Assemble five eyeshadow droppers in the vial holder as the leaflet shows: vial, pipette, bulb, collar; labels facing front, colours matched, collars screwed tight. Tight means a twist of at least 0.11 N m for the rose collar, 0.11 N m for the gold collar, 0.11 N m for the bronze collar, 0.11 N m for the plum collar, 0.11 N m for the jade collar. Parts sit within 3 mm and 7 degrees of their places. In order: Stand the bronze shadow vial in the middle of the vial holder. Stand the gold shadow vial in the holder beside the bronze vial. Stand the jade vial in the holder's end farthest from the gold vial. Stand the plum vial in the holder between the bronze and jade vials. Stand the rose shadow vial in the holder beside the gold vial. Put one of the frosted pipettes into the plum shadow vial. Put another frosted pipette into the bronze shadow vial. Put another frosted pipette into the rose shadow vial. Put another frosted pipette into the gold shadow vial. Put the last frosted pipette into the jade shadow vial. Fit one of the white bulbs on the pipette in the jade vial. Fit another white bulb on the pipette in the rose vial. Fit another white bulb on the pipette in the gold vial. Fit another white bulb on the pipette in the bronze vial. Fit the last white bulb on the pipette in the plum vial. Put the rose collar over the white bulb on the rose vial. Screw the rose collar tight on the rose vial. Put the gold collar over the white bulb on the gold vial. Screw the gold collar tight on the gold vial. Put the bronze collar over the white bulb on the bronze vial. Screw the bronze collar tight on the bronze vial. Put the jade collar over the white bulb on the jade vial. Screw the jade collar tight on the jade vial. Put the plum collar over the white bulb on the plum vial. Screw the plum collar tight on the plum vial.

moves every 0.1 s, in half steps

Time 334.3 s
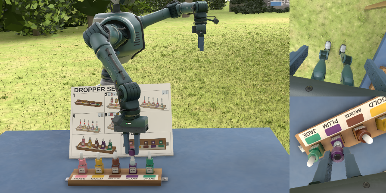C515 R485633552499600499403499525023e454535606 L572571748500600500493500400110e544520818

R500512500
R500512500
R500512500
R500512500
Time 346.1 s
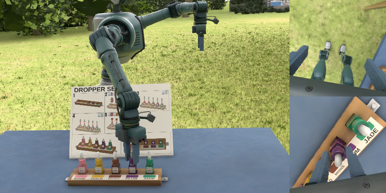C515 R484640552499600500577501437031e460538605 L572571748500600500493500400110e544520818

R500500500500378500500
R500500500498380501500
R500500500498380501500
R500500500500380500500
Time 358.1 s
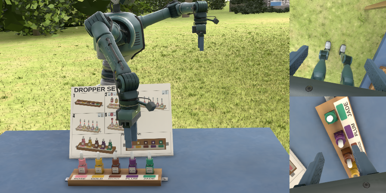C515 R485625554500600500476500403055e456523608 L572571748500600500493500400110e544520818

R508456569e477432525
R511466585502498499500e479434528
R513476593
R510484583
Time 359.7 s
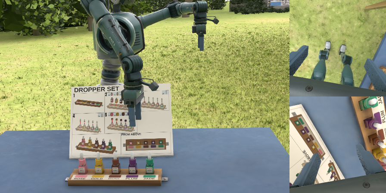C515 R488614580500600500477500403070e452504616 L572571748500600500493500400110e544520818

done
